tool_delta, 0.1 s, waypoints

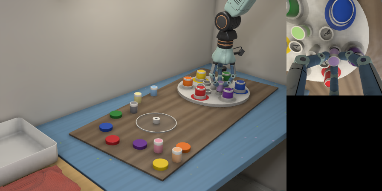R 321 555 1382, 0 100 0, -2 0 -100, 23, tips 0 -20 146, 16 10 146, -17 10 146. Base. Camera 628, 1 41 91, 100 -1 0

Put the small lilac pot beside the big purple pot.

R501501508500500501485t500516492i480488488m520487488 B500500500
